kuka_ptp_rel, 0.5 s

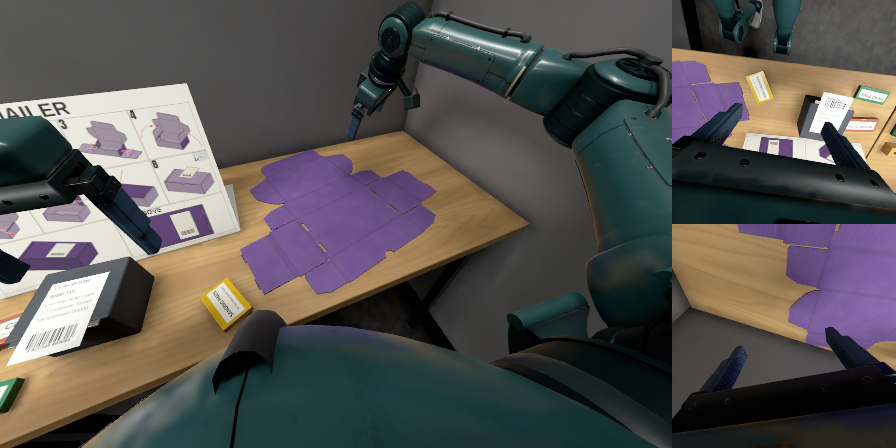R joints 100 41 -90 75 82 -74 -3, 646 -261 153, 47 4 -88, -55 79 -26, 110. L joints 128 54 -94 127 -56 98 -105, 300 185 211, 0 0 -100, 0 100 0, 110. Torso joints 320. Base. Head -16 48. Camera 105 -22 396, 65 -19 -74, -28 -96 0

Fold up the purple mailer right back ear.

R: PTP_REL {A1 -0.89, A2 -1.03, A3 3.18, A4 -7.49, A5 5.81, A6 -18.76, A7 4.86}
L: PTP_REL {A1 0.08, A2 -0.01, A3 0.05, A4 -0.04, A5 0.10, A6 0.07, A7 0.01}
